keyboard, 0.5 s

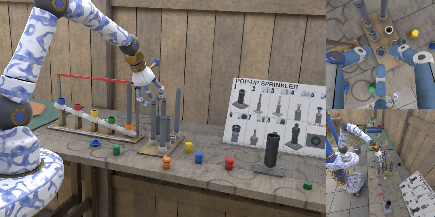R -31 373 1388, 34 88 34, 33 23 -92, 35, tips 0 -26 146, 22 12 147, -23 13 146. Base. Camera 581, 1 28 96, 100 -3 0

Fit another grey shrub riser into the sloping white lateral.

> d4 f31 w3 x16 thumb 0 6 0 index -7 -4 -1 middle 6 -3 0
